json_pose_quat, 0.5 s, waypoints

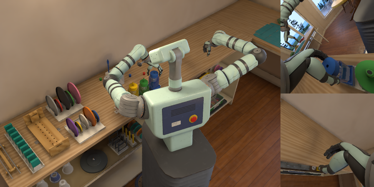R 484 -458 202, 1 0 -100, 99 -13 1, 30, tips 13 18 104, 20 61 105, 6 61 105. L 480 -70 132, 0 1 -100, 38 92 1, 63, tips 14 -1 105, 20 -77 105, 5 -76 106. Base. Camera -902 561 1361, 68 -26 -68, -36 -93 0
{"right": {"position": [0.484, -0.458, 0.202], "rotation": [0.002, 0.752, 0.659, 0.002], "gripper": 0.030, "thumb": [0.013, 0.018, 0.104], "index": [0.020, 0.061, 0.105], "middle": [0.006, 0.061, 0.105]}, "left": {"position": [0.480, -0.070, 0.132], "rotation": [0.001, -0.195, -0.981, -0.005], "gripper": 0.063, "thumb": [0.014, -0.001, 0.105], "index": [0.020, -0.077, 0.105], "middle": [0.005, -0.076, 0.106]}, "base": [0.000, 0.000, 0.000]}

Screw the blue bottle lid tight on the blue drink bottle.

{"right": {"position": [0.484, -0.459, 0.202], "middle": [0.006, 0.062, 0.105]}, "left": {"position": [0.479, -0.071, 0.132], "rotation": [0.003, 0.309, -0.951, -0.003], "gripper": 0.064, "thumb": [0.013, -0.001, 0.105], "index": [0.020, -0.078, 0.105], "middle": [0.005, -0.077, 0.106]}}
